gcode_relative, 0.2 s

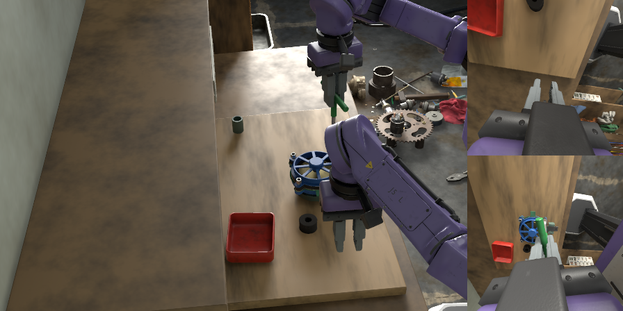R 411 -113 216, 0 0 -100, -95 -32 0, 11. L 416 201 131, 0 0 -100, -100 -6 0, 21. Base. Camera 538 1027 982, 6 -78 -62, -100 -1 -7

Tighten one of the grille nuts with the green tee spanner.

T1 G91 G1 X0.0 Y0.0 Z0.0 A-0.1 B0.0 C-23.0 S0.2
